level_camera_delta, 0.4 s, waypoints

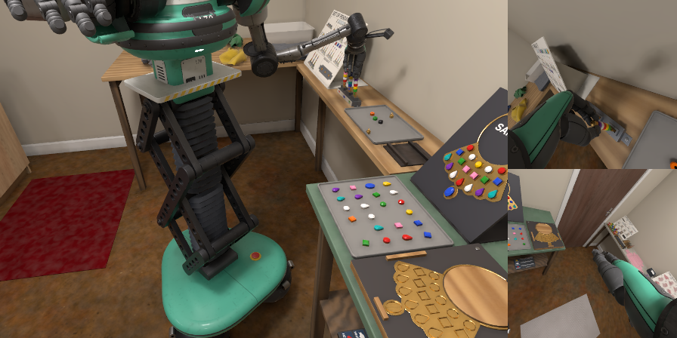R -226 71 418, 0 100 0, 70 0 -72, 30, tips 55 104 74, 27 143 97, 5 153 102, -18 145 97, -40 123 85. L 379 415 1268, -1 100 0, -32 -1 -95, 7, tips 15 -35 124, 21 -57 126, 4 -55 126, -12 -51 122, -28 -52 109. Base. Camera 1334, -2 55 84, 100 4 0

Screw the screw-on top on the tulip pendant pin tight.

R500500500500500500499i500500500m500500499r500500500l500500500 L502500501500535500493t500491498i500506498m500503499r500501500l500500500 B500500500
